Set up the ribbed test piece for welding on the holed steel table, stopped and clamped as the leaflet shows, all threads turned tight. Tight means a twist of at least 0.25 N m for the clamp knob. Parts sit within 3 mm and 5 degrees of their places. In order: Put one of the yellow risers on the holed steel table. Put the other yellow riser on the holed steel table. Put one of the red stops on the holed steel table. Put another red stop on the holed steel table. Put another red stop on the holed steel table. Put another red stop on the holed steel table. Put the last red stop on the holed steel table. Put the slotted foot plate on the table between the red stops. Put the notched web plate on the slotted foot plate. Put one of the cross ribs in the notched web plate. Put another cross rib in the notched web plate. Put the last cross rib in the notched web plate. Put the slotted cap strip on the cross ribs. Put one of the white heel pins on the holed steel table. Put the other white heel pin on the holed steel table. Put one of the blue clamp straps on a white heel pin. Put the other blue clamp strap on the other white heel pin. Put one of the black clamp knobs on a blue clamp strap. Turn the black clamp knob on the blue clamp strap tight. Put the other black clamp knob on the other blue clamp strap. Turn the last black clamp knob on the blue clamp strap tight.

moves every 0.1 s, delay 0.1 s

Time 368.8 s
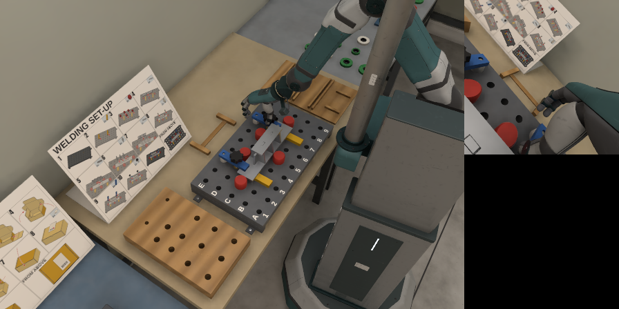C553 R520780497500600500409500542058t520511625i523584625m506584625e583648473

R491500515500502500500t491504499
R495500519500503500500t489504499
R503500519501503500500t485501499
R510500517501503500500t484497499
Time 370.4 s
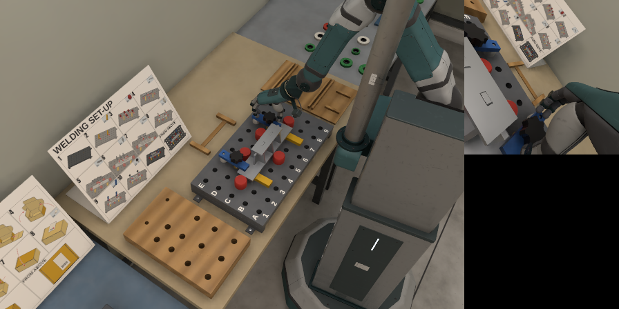C553 R529780499503599513404499528052t515513624i524579625m506580625e586646473

R505500496508488497500t500502500i500499500m500499500
R503499497507491498500
R501499498505494499500t500493501
R501500499502497500500t500496500
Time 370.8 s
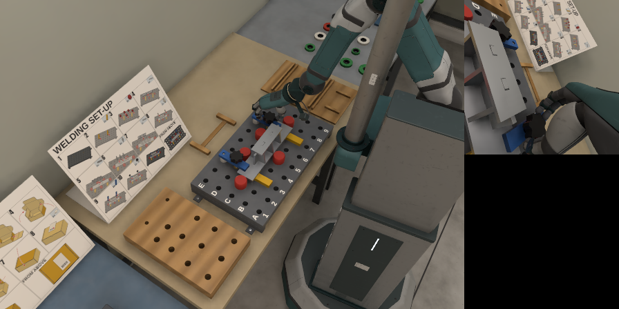C553 R531780498503597524401500514047t515516624i524578625m506578625e586645472

Rt500499500
hold
Rt500506500i500495500m500496500
hold
Ri500495500m500496500
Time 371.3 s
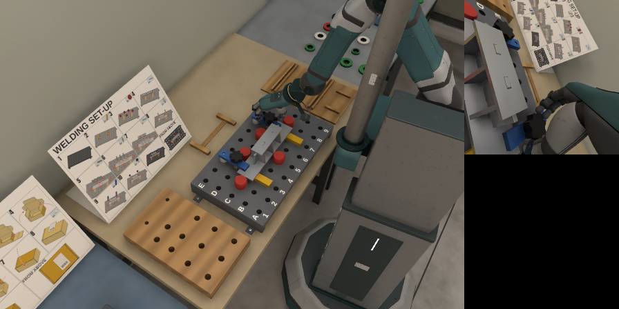C553 R531780498503597524401500513047t515516624i524577625m506578625e586645472

Rt500504500i500495500m500496500
Rt500504500i500495500m500496500
Rt500504500i500501500m500496501
Rt500501500i500499500m500501501
Rt501510498i499494499m500497499
Rt502520495i499488498m500491497
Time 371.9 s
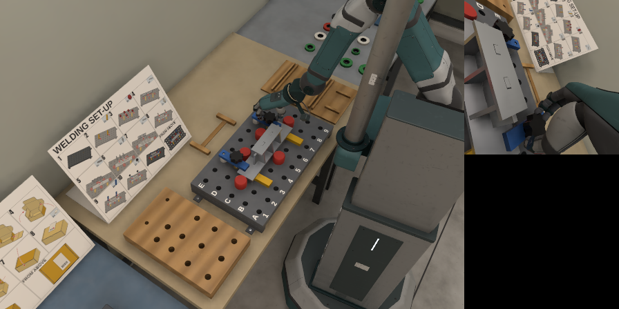C553 R531780498503597524401500513035t515522624i524572626m506572625e586645472

Rt502528491i498484496m499486495
R500500500498502500500
R500499500495507501500t503528491i498483496m499486495
R500499501492511502500
R501499502490514502500i498484496
